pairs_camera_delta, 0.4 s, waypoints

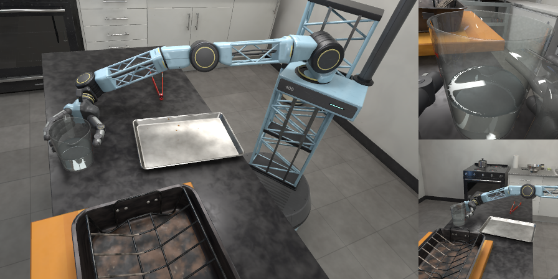R -444 6 935, 9 77 -63, -98 -3 -18, 109, tips 0 -68 176, 30 73 178, 0 65 178, -30 65 178. Camera 1659, 13 -73 -67

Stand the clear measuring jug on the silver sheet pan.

position x=+0 y=+0 z=+0 grip=-7 thumb thumb_x=+0 thumb_y=+2 thumb_z=+0 index index_x=+0 index_y=+1 index_z=+0 middle middle_x=+0 middle_y=-4 middle_z=+0 ring ring_x=+0 ring_y=-10 ring_z=+0
